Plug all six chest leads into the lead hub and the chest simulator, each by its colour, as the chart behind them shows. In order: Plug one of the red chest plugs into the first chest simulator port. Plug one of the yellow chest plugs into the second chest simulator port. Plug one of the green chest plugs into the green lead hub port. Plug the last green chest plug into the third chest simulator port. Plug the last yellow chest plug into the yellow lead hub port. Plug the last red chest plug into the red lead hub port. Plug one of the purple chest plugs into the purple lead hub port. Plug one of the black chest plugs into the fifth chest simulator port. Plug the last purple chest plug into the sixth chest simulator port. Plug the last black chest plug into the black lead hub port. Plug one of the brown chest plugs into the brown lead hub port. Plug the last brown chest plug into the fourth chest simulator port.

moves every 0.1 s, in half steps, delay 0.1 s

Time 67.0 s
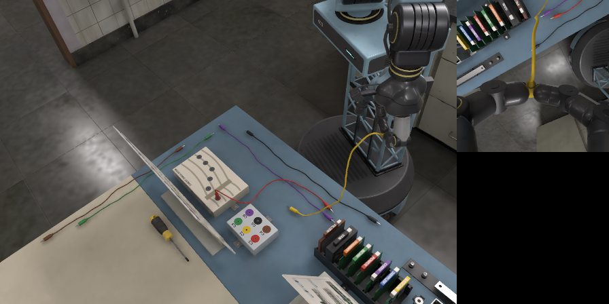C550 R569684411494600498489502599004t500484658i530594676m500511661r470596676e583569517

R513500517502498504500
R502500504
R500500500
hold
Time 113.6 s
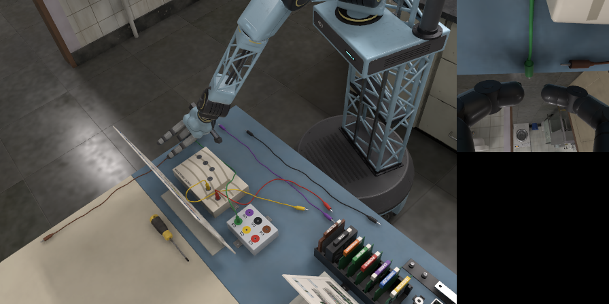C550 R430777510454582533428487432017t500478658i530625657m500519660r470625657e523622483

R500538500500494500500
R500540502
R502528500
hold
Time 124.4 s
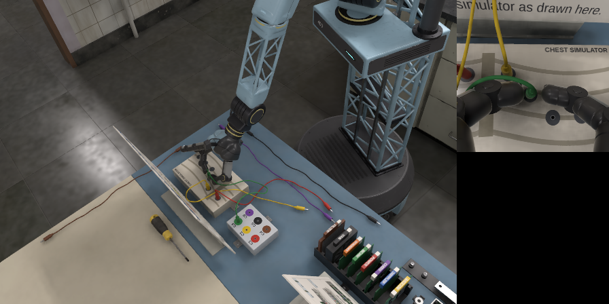C550 R449772456443576470444491582018t500478658i530625657m500519660r470623658e527610489

hold
Rt500504500m500497500
Rt500505500m500495500
Rt500505500
Rt500504500m500495500
Rt500499500m500499500
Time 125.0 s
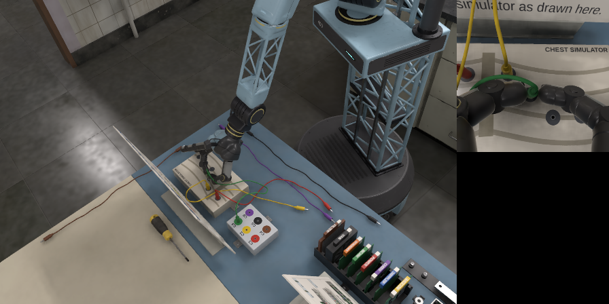C550 R449772456443576469444491582010t500482658i530625657m500516660r470623658e527610489

Rt500503497i500498501m500492496r500499500
Rt500509494i500495504m500485491r500496503
Rt500513493i500493506m500480488r500493506
Ri500492506r500493505
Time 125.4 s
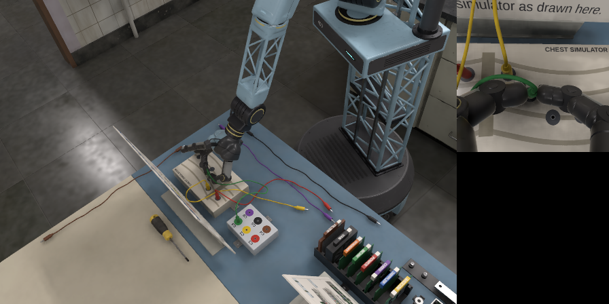C550 R449772456443576470444491582006t500483657i530622659m500513659r470619662e527610489

Ri500492506r500495504
Rt500513493i500492506m500481489r500495503
Ri500492505r500494504
Ri500492505
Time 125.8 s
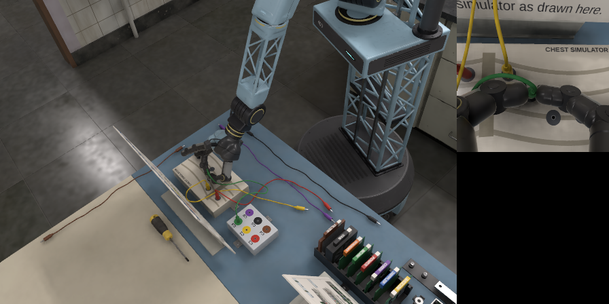C550 R449772456443576469444491582005t500484658i530612667m500512659r470610668e527610489

Ri500492505r500494504
Ri500492505
R500498502
hold
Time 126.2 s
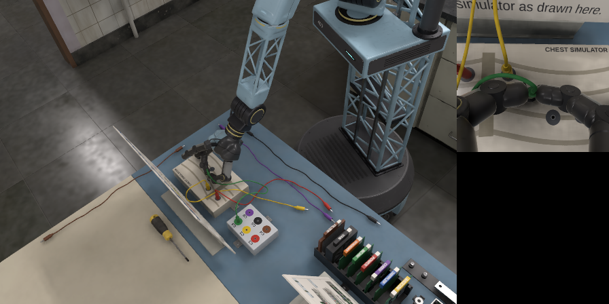C550 R449772456443576470444491582005t500484658i530603673m500512659r470608670e527610489

Rr500497502
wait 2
Ri500510494m500480488r500512492
Ri500512493
Ri500512492r500511491
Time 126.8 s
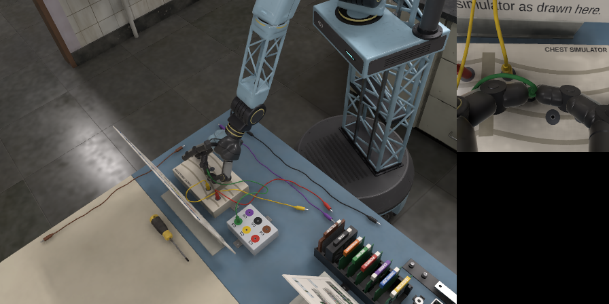C550 R449772456443576470444491582005t500484658i530604672m500512659r470612667e527610489

Ri500511492r500511491
Ri500510492
Ri500511491
Ri500510492r500504496
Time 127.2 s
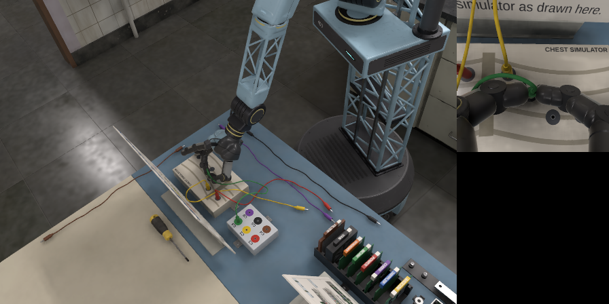C550 R449772456443576469444491582005t500484658i530618662m500512659r470622659e527610489

hold
hold
R500504500
R500510500
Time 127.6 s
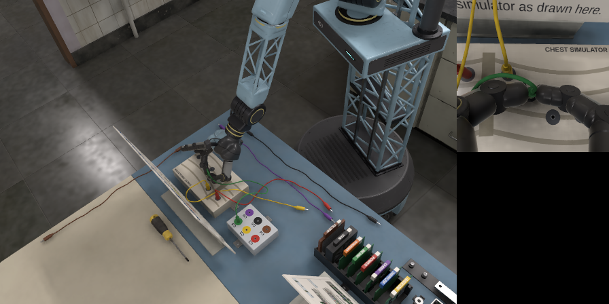C550 R449772456443576469444491582005t500484658i530626656m500512659r470621660e527610489

R500514502
R500518502
R500520502
R500520502
